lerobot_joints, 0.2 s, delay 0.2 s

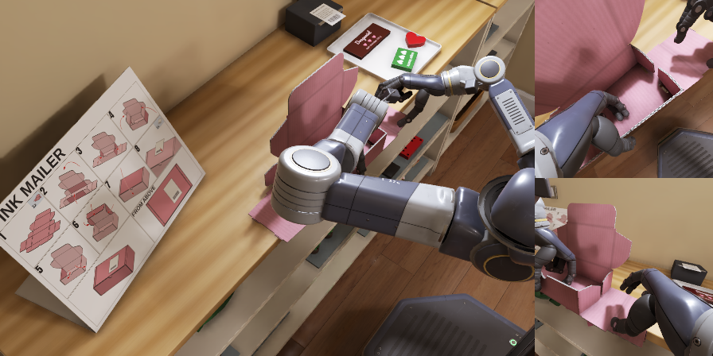R joints 69 -1 -42 110 59 -75 -28, 456 -174 845, 25 60 -76, 91 12 39, 55, tips 15 12 124, 23 81 125, 6 82 125, -10 40 66, -21 39 60. L joints 21 93 -109 96 76 -60 74, 439 16 823, -37 -4 -93, -92 15 36, 38, tips 14 -17 124, 23 -70 124, 6 -70 124, -10 -41 64, -21 -39 59. Torso joints 514. Base. Camera 82 767 1816, 38 -48 -79, -77 -63 1
{"right_j1.pos": 69.4, "right_j2.pos": -1.4, "right_j3.pos": -42.2, "right_j4.pos": 110.1, "right_j5.pos": 58.7, "right_j6.pos": -74.8, "right_j7.pos": -27.6, "right_grip.pos": 57, "right_thumb_x.pos": 14.7, "right_thumb_y.pos": 12.0, "right_thumb_z.pos": 123.8, "right_index_x.pos": 23.5, "right_index_y.pos": 81.4, "right_index_z.pos": 125.1, "right_middle_x.pos": 6.1, "right_middle_y.pos": 81.9, "right_middle_z.pos": 124.9, "right_ring_x.pos": -9.8, "right_ring_y.pos": 40.0, "right_ring_z.pos": 66.2, "right_little_x.pos": -21.0, "right_little_y.pos": 38.7, "right_little_z.pos": 59.6, "left_j1.pos": 21.0, "left_j2.pos": 92.9, "left_j3.pos": -109.3, "left_j4.pos": 95.7, "left_j5.pos": 76.4, "left_j6.pos": -59.9, "left_j7.pos": 73.9, "left_grip.pos": 39, "left_thumb_x.pos": 14.4, "left_thumb_y.pos": -17.2, "left_thumb_z.pos": 124.2, "left_index_x.pos": 23.2, "left_index_y.pos": -70.0, "left_index_z.pos": 124.4, "left_middle_x.pos": 6.1, "left_middle_y.pos": -69.5, "left_middle_z.pos": 123.9, "left_ring_x.pos": -9.5, "left_ring_y.pos": -40.8, "left_ring_z.pos": 64.4, "left_little_x.pos": -21.3, "left_little_y.pos": -39.1, "left_little_z.pos": 58.5, "t1.pos": 513.6, "forward.pos": 0.0, "left.pos": 0.0, "turn_left.pos": 0.0}

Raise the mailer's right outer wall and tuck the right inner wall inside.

{"right_j1.pos": 73.9, "right_j2.pos": -24.7, "right_j3.pos": -32.1, "right_j4.pos": 118.9, "right_j5.pos": 58.7, "right_j6.pos": -72.5, "right_j7.pos": -56.9, "right_grip.pos": 57, "right_thumb_x.pos": 14.8, "right_thumb_y.pos": 12.8, "right_thumb_z.pos": 123.8, "right_index_x.pos": 23.4, "right_index_y.pos": 81.1, "right_index_z.pos": 125.1, "right_middle_x.pos": 6.1, "right_middle_y.pos": 81.5, "right_middle_z.pos": 125.0, "right_ring_x.pos": -9.9, "right_ring_y.pos": 39.9, "right_ring_z.pos": 65.5, "right_little_x.pos": -20.7, "right_little_y.pos": 38.6, "right_little_z.pos": 59.6, "left_j1.pos": 20.7, "left_j2.pos": 92.0, "left_j3.pos": -110.1, "left_j4.pos": 95.2, "left_j5.pos": 77.1, "left_j6.pos": -60.1, "left_j7.pos": 73.2, "left_grip.pos": 41, "left_thumb_x.pos": 14.4, "left_thumb_y.pos": -18.6, "left_thumb_z.pos": 124.2, "left_index_x.pos": 23.4, "left_index_y.pos": -73.0, "left_index_z.pos": 125.5, "left_middle_x.pos": 6.2, "left_middle_y.pos": -72.5, "left_middle_z.pos": 125.2, "left_ring_x.pos": -9.6, "left_ring_y.pos": -40.8, "left_ring_z.pos": 64.4, "left_little_x.pos": -21.0, "left_little_y.pos": -39.1, "left_little_z.pos": 58.6, "t1.pos": 513.0, "forward.pos": 0.1, "left.pos": 0.0, "turn_left.pos": 0.0}
